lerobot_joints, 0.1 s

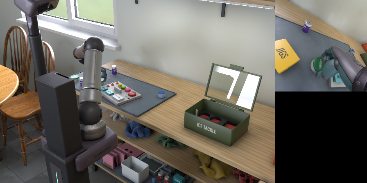R joints -39 47 26 70 -59 76 109, 498 417 39, 0 0 -100, 87 -50 0, 35, tips 15 10 125, 15 77 126, 6 43 74, -10 40 66, -21 39 59. Torso joints 599. Base. Camera -730 -1012 879, 67 60 -44, 66 -75 -2
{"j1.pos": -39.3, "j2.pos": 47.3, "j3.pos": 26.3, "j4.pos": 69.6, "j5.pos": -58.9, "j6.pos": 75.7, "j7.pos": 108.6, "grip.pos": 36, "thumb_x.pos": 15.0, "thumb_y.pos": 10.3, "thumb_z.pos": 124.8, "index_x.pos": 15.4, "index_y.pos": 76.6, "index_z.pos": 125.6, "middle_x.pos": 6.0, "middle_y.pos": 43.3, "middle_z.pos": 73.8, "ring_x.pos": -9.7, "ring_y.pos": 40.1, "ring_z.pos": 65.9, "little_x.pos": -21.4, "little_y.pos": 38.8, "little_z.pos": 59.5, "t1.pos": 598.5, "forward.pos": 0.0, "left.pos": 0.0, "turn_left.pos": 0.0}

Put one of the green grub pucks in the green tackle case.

{"j1.pos": -37.9, "j2.pos": 43.9, "j3.pos": 26.9, "j4.pos": 71.3, "j5.pos": -58.3, "j6.pos": 75.6, "j7.pos": 105.9, "grip.pos": 19, "thumb_x.pos": 15.8, "thumb_y.pos": 21.8, "thumb_z.pos": 123.8, "index_x.pos": 16.1, "index_y.pos": 65.9, "index_z.pos": 123.5, "middle_x.pos": 6.0, "middle_y.pos": 43.3, "middle_z.pos": 71.3, "ring_x.pos": -9.7, "ring_y.pos": 40.1, "ring_z.pos": 63.4, "little_x.pos": -20.3, "little_y.pos": 38.8, "little_z.pos": 57.0, "t1.pos": 598.6, "forward.pos": -0.1, "left.pos": 0.1, "turn_left.pos": 0.0}
